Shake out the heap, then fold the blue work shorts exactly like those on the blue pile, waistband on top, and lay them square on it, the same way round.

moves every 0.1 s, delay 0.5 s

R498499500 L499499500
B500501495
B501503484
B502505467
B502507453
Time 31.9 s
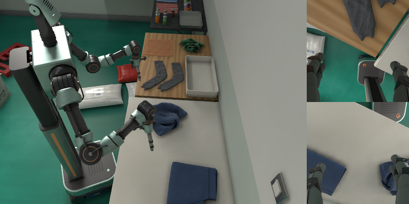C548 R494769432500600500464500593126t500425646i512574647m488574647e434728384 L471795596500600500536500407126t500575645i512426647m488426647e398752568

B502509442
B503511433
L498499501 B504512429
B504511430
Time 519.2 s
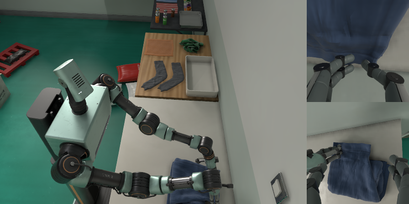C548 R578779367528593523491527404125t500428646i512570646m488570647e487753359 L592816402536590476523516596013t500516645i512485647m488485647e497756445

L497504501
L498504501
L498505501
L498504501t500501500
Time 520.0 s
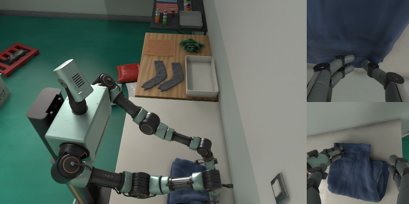C548 R578779367528593523491527404125t500428646i512570646m488570647e487753359 L592821402537590476523516596013t500516645i512485647m488485647e497756446

hold
Lt500501501
hold
hold
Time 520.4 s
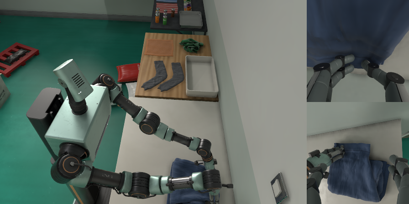C548 R578779367528593524491527404125t500428646i512570646m488570647e487753359 L592822403537590476523516596013t500515645i512485647m488485647e497755446

Lt500501501
hold
L498499501
hold
L497500503t500501500
L497500504
L497500505
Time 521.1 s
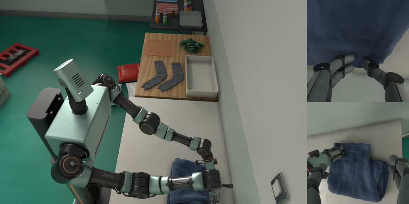C548 R578779367528593523491527404125t500428646i512570646m488570647e487753359 L592821402537590476523516596014t500516646i512485647m488485647e497755446

L496499506t500502500
L496500506
L497500506t500502500i500500499
L497500506
L496500506
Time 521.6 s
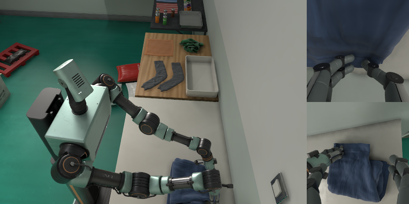C548 R578779367528593524491527404125t500428646i512570646m488570647e487753359 L592822403537590476523516596013t500516646i512485647m488485647e497756446

L497499506i500501500
L497500506
L497500506
L496500505
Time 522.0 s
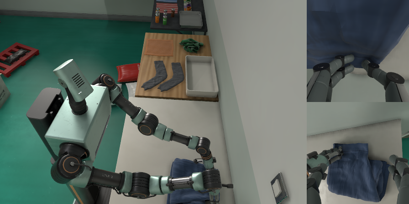C548 R578779367528593524491527404125t500428646i512570646m488570647e487753359 L591822405537590476523516596014t500516645i512484646m488485647e495759447

L497499504
hold
hold
Li500502500
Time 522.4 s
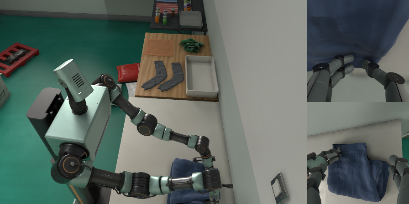C548 R578779367528593524491527404125t500428646i512570646m488570647e487753359 L590822407537590476523516596014t500516645i512484646m488485647e494761448

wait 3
L499493501t500506501i500496500m500496500
L499486501t500517501i500486500m500487500
L499482501t500528499i500475499m500479499
L498482500t500536497i500473500m500474500
L498483500t500528498i500473500m500472500
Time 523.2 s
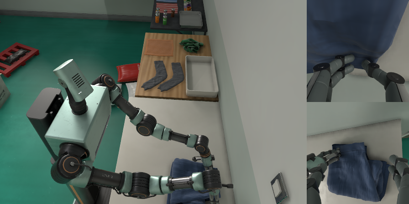C548 R578779367528593524491527404125t500428646i512570646m488570647e487753359 L589822408537590476523516596014t500516645i512485647m488485647e493763449

L498484501499501501500t500521500i500473500m500472500
L497484502498501502500t500512501i500480499m500478499
L495485505498501503500t500508501i500488499m500487499
L492485507498501503500
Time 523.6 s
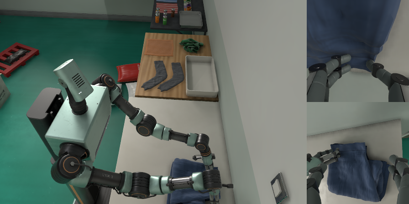C548 R578779367528593524491527404125t500428646i512570646m488570647e487753359 L589818409537590476523516596038t500530646i512474647m488475647e492763448

L489485509497501503500t500501500i500498500
L486485510497502504500
L484486512497502504500
L482485515497501504500
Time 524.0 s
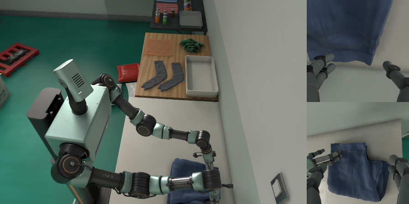C548 R578779367528593524491527404125t500428646i512570646m488570647e487753359 L589811409535590475524518596101t500561645i512442647m488443647e492763448

L480487516497501504500
L479487516497502504500
L478488516497502504500
L479489515496501504500
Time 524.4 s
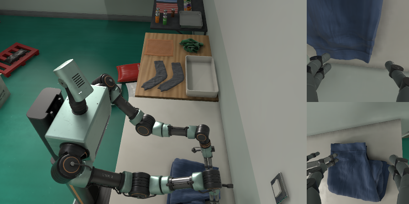C548 R578779367528593524491527404125t500428646i512570646m488570647e487753359 L585805412530591470524523594109t500564645i512437646m488437646e491766451

L481491514496501504500
L481492514497501504500
L481492513497501503500
L481492512496501503500
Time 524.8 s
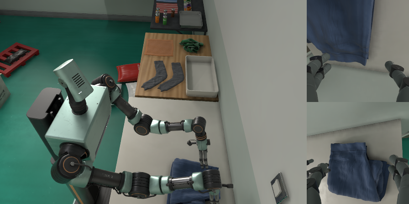C548 R578779367528593524491527404125t500428646i512570646m488570647e487753359 L577800418524591466525528593109t500564645i512437646m488437646e488771455

L481492512496501503500
L480492512497501503500
L481493512497501503500
L482494511497501503500
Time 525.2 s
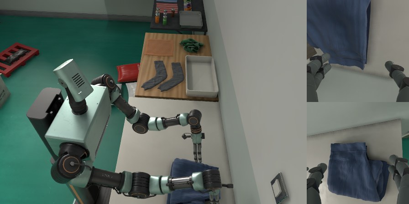C548 R578779367528593524491527404125t500428646i512570646m488570647e487753359 L568796425519590461525534591109t500564645i512437646m488437646e485775461

L482495511497501503500
L483496510497501502500
L483496510497501502500
L483496510497501502500
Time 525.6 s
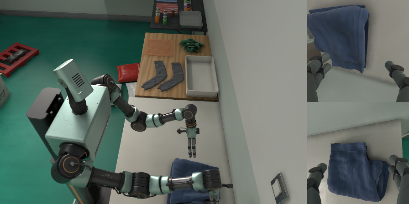C548 R578779367528593524491527404125t500428646i512570646m488570647e487753359 L560793430515588456524540588109t500564645i512437646m488437646e482778467

L484497509497501502500
L484497508498501502500
L485498508498501502500
L485498508497501502500
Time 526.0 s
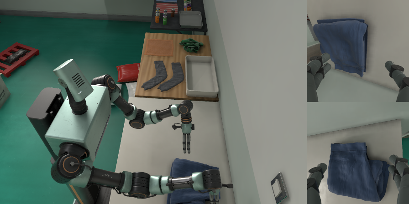C548 R578779367528593524491527404125t500428646i512570646m488570647e487753359 L553791434511587452524545586109t500564645i512437646m488437646e478781474

L486499507
L491499505499500501500
hold
hold
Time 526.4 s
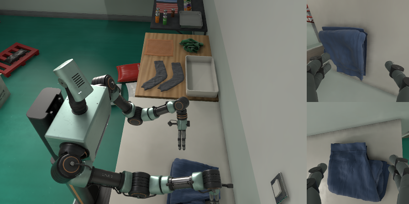C548 R578779367528593523491527404125t500428646i512570646m488570647e487753359 L546790438508585448524549584109t500564645i512437646m488437646e475783481

hold
L499499499
hold
R498499498501501500500
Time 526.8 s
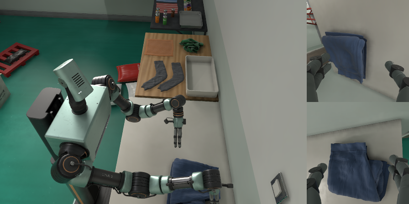C548 R578779367528593523491527404125t500428646i512570646m488570647e487752359 L541789441506584446523552582109t500564645i512437646m488437646e472784487

R497500493502503500500
R497501489504504500500
R497501489504504501500
R497501489504504501500
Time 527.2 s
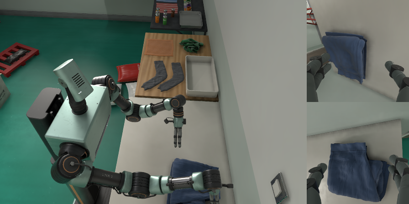C548 R578779367528593523491527404125t500428646i512570646m488570647e487752359 L541789441506584446523552582109t500564645i512437646m488437646e472784487

R497501489504505500500
R497502489504505500500
R497502488505505501500
R497502488505505501500
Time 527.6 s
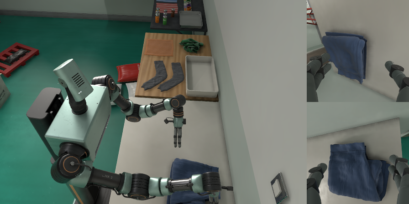C548 R577780364528592525487530405125t500428646i512570646m488570647e486753356 L541789441506584446523552582109t500564645i512437646m488437646e472784487

R496503488505506500500
R496503488505506500500
R497503488505506500500
R497503488505506501500
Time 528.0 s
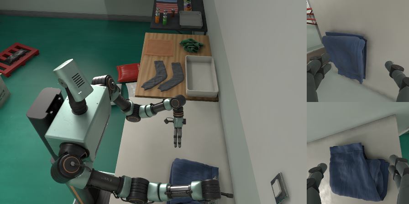C548 R577781360529591529481535408125t500428646i512570646m488570647e485755352 L541789441506584446523552582109t500564645i512437646m488437646e472784487

R497504488505506501500
R497504487506506501500
R496505487506506500500
R496505488506507500500
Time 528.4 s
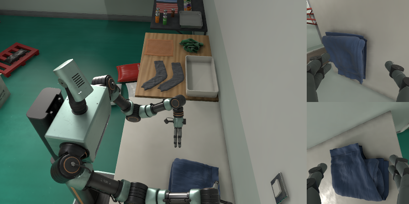C548 R576782355531589533473541413125t500428646i512570646m488570647e483757347 L541789441506584446523552582109t500564645i512437646m488437646e472784487

R497506487506507501500
R497505488506507501500
R497506489506507501500
R497506489506507501500
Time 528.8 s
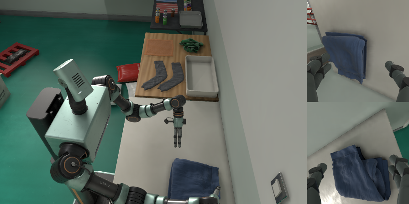C548 R575784349533587537465548420125t500428646i512570646m488570647e481758343 L541789441506584446523552582109t500564645i512437646m488437646e472784487

R497506489506507501500
R497507490507507501500
R497507490507506502500
R497507491507506503500
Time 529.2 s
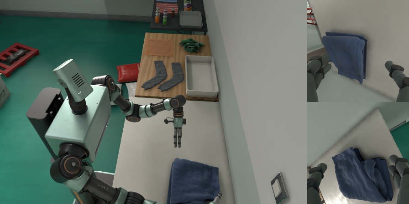C548 R574787344536584541456554428125t500428646i512570646m488570647e479760338 L541789441506584446523552582109t500564645i512437646m488437646e472784487

R497507491507506503500
R497508492507505503500
R497508492506505503500
R498508492506505502500
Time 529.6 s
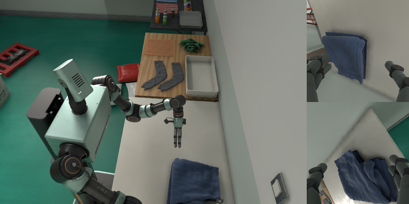C548 R574790340539580545448560439125t500428646i512570646m488570647e476761334 L541789441506584446523552582109t500564645i512437646m488437646e472784487

R498509493506505502500
R498509493506505502500
R497509493506505503500
R497508494506505503500
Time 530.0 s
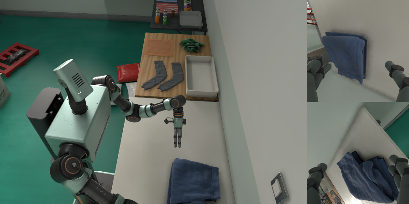C548 R573794336539577551441563450125t500428646i512570646m488570647e475761330 L541789441506584446523552582109t500564645i512437646m488437646e472784487

R498508495505505502500
R498508496505505502500
R498508496505504502500
R498507496505504502500
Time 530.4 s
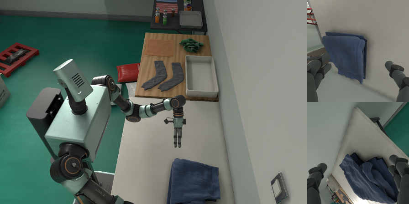C548 R573798332540574554435565460125t500428646i512570646m488570647e474760328 L541789441506584446523552582109t500564645i512437646m488437646e472784487

R498507496504504502500
R498507496504504502500
R498507497504504502500
R498507498504503501500
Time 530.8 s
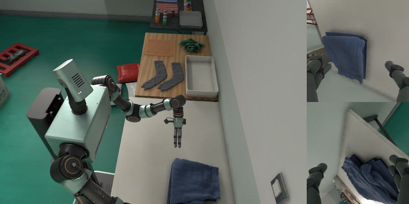C548 R572802330541571557430565471125t500428646i512570646m488570647e474759326 L541789441506584446523552582109t500564645i512437646m488437646e472784487

R498507498504503501500
R498505499504503501500
R498502500
hold
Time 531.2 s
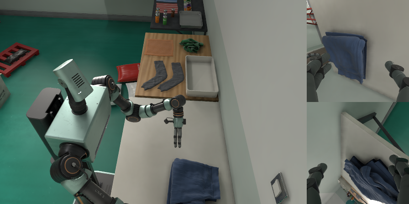C548 R572806328543568560426564480125t500428646i512570646m488570647e474758325 L541789441506584446523552582109t500564645i512437646m488437646e472784487

hold
hold
hold
hold
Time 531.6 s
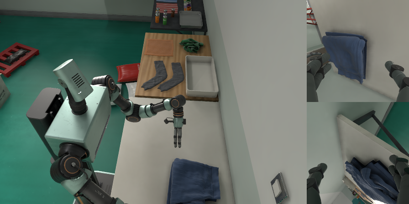C548 R572809327544565562424564487125t500428646i512570646m488570647e475757324 L541789441506584446523552582109t500564645i512437646m488437646e472784487

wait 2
R498493504498498500500
R498489507496496499500
R498487508496494498500
R498487508496494498500
R498486508495494498500
R498487508495494498500
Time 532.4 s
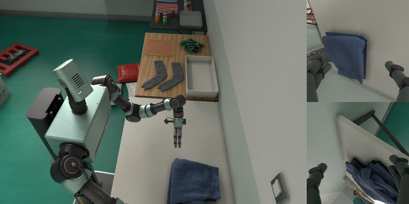C548 R572809327544565562424564488125t500428646i512570646m488570647e475757324 L541789441506584446523552582109t500564645i512437646m488437646e472784487

R498487509496494498500
R498486510495494498500
R498487511495493498500
R498487512495493498500
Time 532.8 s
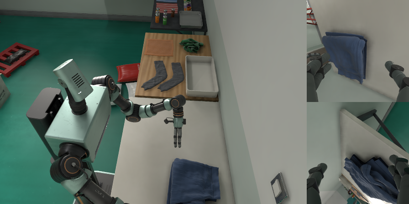C548 R572805330541567561427564478125t500428646i512570646m488570647e474758325 L541789441506584446523552582109t500564645i512437646m488437646e472784487

R498488512494492497500
R498489512494492497500
R498490513494492497500
R498491514494492497500
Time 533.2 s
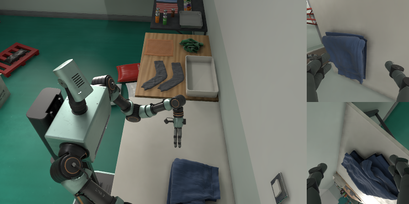C548 R571800333538571560431565467125t500428646i512570646m488570647e474759327 L541789441506584446523552582109t500564645i512437646m488437646e472784487

R497495515494491498500
R498497516494491498500
R498497516495490498500
R498498517495490498500
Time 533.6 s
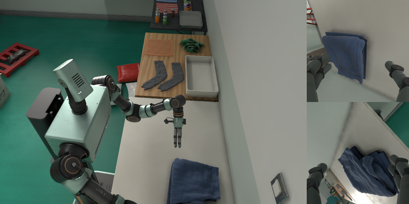C548 R571795338534574558438564454125t500428646i512570646m488570647e475760330 L541789441506584446523552582109t500564645i512437646m488437646e472784487

R498499518496490498500
R498499519496490498500
R498499518496490498500
R498499518496490498500
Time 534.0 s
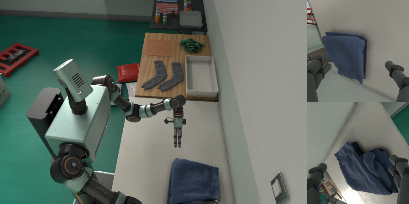C548 R570793344529578555447561441125t500428646i512570646m488570647e477760334 L541789441506584446523552582109t500564645i512437646m488437646e472784487

R498499518496490498500
R498498518496490498500
R498498517497491498500
R498499517497492498500
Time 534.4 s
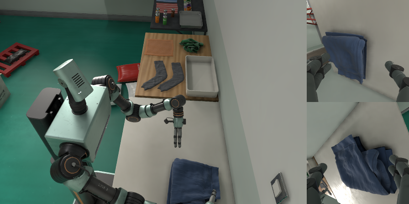C548 R570793352524581554459558430125t500428646i512570646m488570647e479760339 L541789441506584446523552582109t500564645i512437646m488437646e472784487

R498499515497492498500
R498499514497492498500
R497499512497493499500
R497500512497494499500
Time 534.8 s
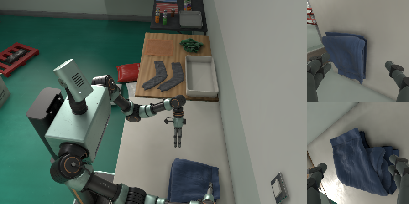C548 R569793359518584552471555421125t500428646i512570646m488570647e481759344 L541789441506584446523552582109t500564645i512437646m488437646e472784487

R497505511
R497512510
R497518509500500500500
R497519508
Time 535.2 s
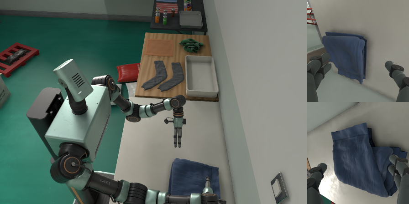C548 R569793366514585550483552416125t500428646i512570646m488570647e483758349 L541789441506584446523552582109t500564645i512437646m488437646e472784487

R497512505
hold
R499499500
hold
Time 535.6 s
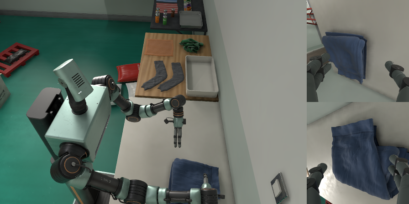C548 R568796371512587548488550414125t500428646i512570646m488570647e482759352 L541789441506584446523552582109t500564645i512437646m488437646e472784487

hold
R499501500
R499503500
R498504500
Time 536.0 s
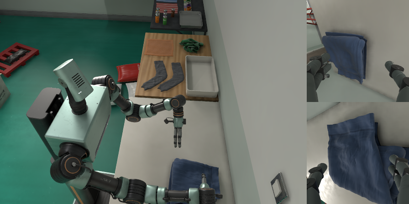C548 R567801373512587548488550414125t500428646i512570646m488570647e481761354 L541789441506584446523552582109t500564645i512437646m488437646e472784487

R498505500
R498505499
R498505499
R499505500500499499500
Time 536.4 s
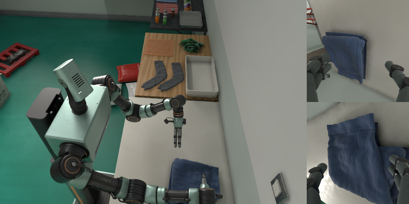C548 R567802373512587548488550414125t500428646i512570646m488570647e481761354 L541789441506584446523552582109t500564645i512437646m488437646e472784487

R498505501
R498504501
R498504502
R498504502
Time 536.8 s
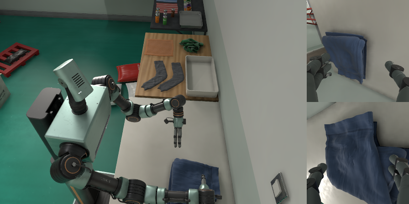C548 R567805373512587548488550414125t500428646i512570646m488570647e481761354 L541789441506584446523552582109t500564645i512437646m488437646e472784487

R497504503
R497504503
R497504503
R498503502
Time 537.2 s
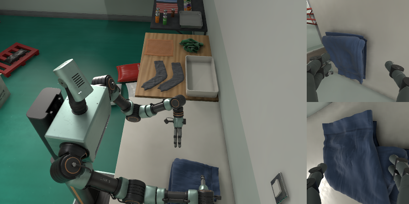C548 R567807373513587548489550414125t500428646i512570646m488570647e480762354 L541789441506584446523552582109t500564645i512437646m488437646e472784487

R498503502
R497504503
R497505503
R498505502
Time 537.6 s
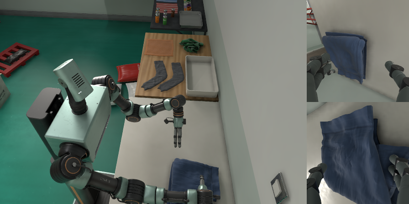C548 R567809375513587548489550414125t500428646i512570646m488571646e480763355 L541789441506584446523552582109t500564645i512437646m488437646e472784487

R498505501
R498505500
R498505501
R498504501m500499501
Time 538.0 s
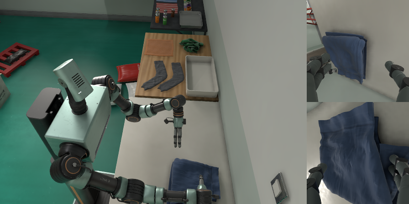C548 R566811376513587548489550414125t500428646i512570646m488571646e479764355 L541789441506584446523552582109t500564645i512437646m488437646e472784487

hold
hold
hold
R499500499
